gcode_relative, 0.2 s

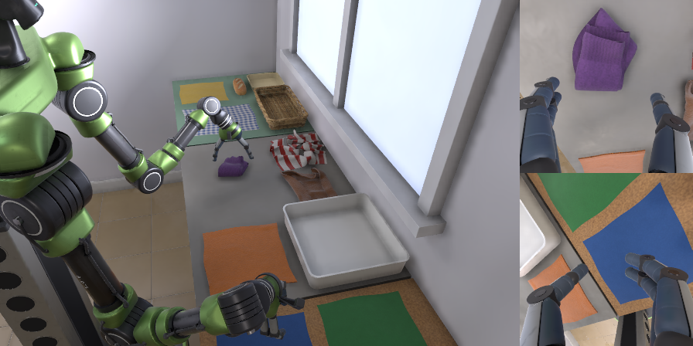R 507 -332 152, 32 12 -94, -47 -84 -27, 53, tips 0 -35 145, 12 35 146, -12 34 146. L 532 444 92, 4 -2 -100, 96 -28 4, 126, tips 0 74 146, 12 -73 147, -12 -73 147. Base. Camera 338 -842 975, 19 78 -60, 97 -24 -1

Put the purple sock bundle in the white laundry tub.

T1 G91 G1 X0.0 Y0.0 Z0.0 A0.0 B0.0 C0.0 S52.7
T2 G91 G1 X0.4 Y10.2 Z-6.1 A0.5 B0.9 C1.6 S126.1
